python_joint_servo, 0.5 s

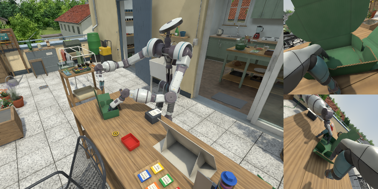R joints 26 57 -11 90 95 -70 -67, 635 -466 153, 21 7 -97, 39 91 15, 27, tips 22 22 153, 23 85 155, 9 54 93. L joints 45 10 -53 85 21 -64 52, 697 -161 17, -7 -29 -95, -99 13 3, 85, tips 21 13 152, 22 -131 152, 9 -55 93. Torso joints 568. Base. Camera 1408 970 934, -62 -62 -49, -70 72 -2
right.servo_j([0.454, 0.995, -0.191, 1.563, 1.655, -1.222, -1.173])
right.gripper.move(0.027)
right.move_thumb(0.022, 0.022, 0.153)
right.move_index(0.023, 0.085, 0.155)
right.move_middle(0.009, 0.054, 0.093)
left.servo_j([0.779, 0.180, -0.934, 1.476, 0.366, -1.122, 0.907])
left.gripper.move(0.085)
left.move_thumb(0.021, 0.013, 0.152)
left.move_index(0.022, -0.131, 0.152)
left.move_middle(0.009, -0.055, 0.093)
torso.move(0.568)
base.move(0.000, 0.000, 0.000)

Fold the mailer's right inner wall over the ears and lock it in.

right.servo_j([0.386, 0.890, -0.117, 1.376, 1.793, -1.224, -1.450])
right.gripper.move(0.012)
right.move_thumb(0.022, 0.032, 0.154)
right.move_index(0.023, 0.081, 0.155)
right.move_middle(0.009, 0.054, 0.092)
left.servo_j([0.799, 0.163, -0.938, 1.426, 0.431, -1.154, 0.872])
left.gripper.move(0.070)
left.move_index(0.023, -0.122, 0.155)
torso.move(0.566)
